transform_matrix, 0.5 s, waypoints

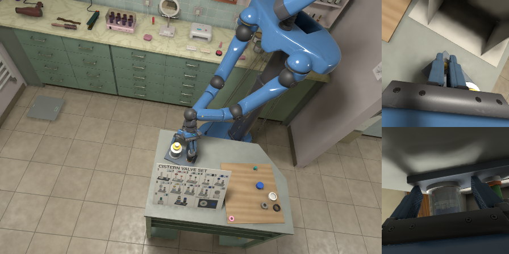R 686 126 884, 57 44 -69, -61 79 0, 94. L 660 229 1021, 13 60 -79, 98 -21 0, 12. Base. Camera 1170 714 2287, -38 -41 -83, -86 49 15
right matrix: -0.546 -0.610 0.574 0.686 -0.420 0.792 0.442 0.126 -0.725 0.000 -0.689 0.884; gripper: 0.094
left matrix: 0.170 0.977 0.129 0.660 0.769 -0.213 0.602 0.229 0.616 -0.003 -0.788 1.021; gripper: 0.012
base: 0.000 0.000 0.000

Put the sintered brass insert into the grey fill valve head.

right matrix: -0.559 -0.611 0.560 0.684 -0.431 0.792 0.432 0.125 -0.708 0.000 -0.706 0.872
left matrix: 0.171 0.977 0.127 0.662 0.770 -0.213 0.602 0.229 0.615 -0.005 -0.789 1.012; gripper: 0.023
